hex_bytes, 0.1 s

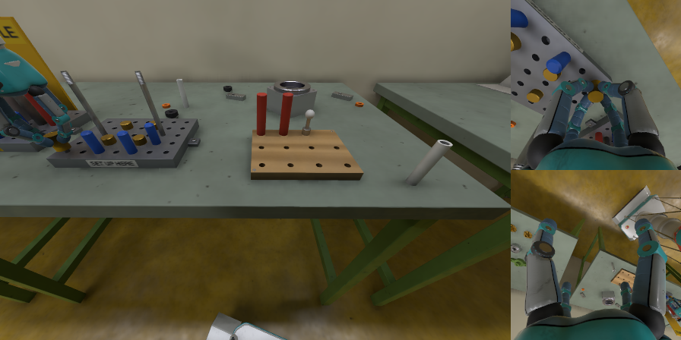R 491 -166 5, 1 100 -1, -95 1 31, 126, tips 0 -73 123, 72 0 123, 0 72 123, -72 0 123. L -356 153 264, 0 100 1, -2 1 -100, 16, tips 0 13 122, 14 0 123, 0 -16 124, -16 0 123. Base. Camera 1029, 0 66 75, 100 0 0

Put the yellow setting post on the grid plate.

80080080080080080000080080080080080080080080080080080080080080880C800800800FD07F380F8088008008008008008008008007F4800800800
